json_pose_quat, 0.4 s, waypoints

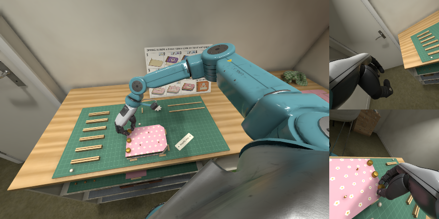R 476 -97 57, 0 -1 -100, -5 100 -1, 11, tips 15 34 124, 24 59 125, 6 60 125. L 362 417 355, 0 0 -100, -100 0 0, 13, tips 17 -27 107, 17 -67 108, 6 -44 74. Base. Head -37 47. Camera 140 -48 520, 55 -41 -73, -60 -80 0
{"right": {"position": [0.476, -0.097, 0.057], "rotation": [0.001, 0.027, -1.000, 0.005], "gripper": 0.011, "thumb": [0.015, 0.034, 0.124], "index": [0.024, 0.059, 0.125], "middle": [0.006, 0.060, 0.125]}, "left": {"position": [0.362, 0.417, 0.355], "rotation": [0.001, 0.708, -0.707, 0.001], "gripper": 0.013, "thumb": [0.017, -0.027, 0.107], "index": [0.017, -0.067, 0.108], "middle": [0.006, -0.044, 0.074]}, "base": [0.000, 0.000, 0.000], "head": [-0.644, 0.821]}

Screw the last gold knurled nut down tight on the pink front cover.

{"right": {"position": [0.476, -0.097, 0.059], "rotation": [0.001, -0.206, -0.978, 0.001], "gripper": 0.000, "thumb": [0.017, 0.050, 0.119], "index": [0.022, 0.052, 0.123], "middle": [0.006, 0.052, 0.122]}, "left": {"position": [0.362, 0.417, 0.356], "rotation": [0.002, 0.706, -0.708, 0.001], "index": [0.018, -0.067, 0.108]}}
